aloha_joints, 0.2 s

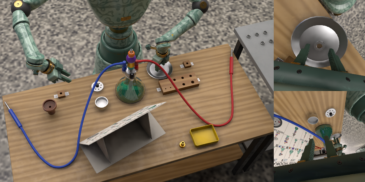R joints 66 73 -72 81 147 -87 120, 460 -397 254, 6 61 -79, -99 10 1, 27. L joints 55 33 -92 97 77 -86 129, 375 141 33, 0 1 -100, -54 84 1, 50. Torso joints 368. Base. Camera 1531 -436 1719, -51 19 -84, 31 95 3
[0.967, 0.571, -1.611, 1.694, 1.341, -1.503, 2.255, 0.46, 1.160, 1.269, -1.253, 1.414, 2.564, -1.524, 2.092, 0.25, 0.368, 0.000, 0.000, 0.000]

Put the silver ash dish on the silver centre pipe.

[0.946, 0.552, -1.615, 1.654, 1.310, -1.479, 2.240, 0.46, 1.160, 1.269, -1.253, 1.415, 2.564, -1.524, 2.092, 0.25, 0.368, 0.000, 0.000, 0.000]
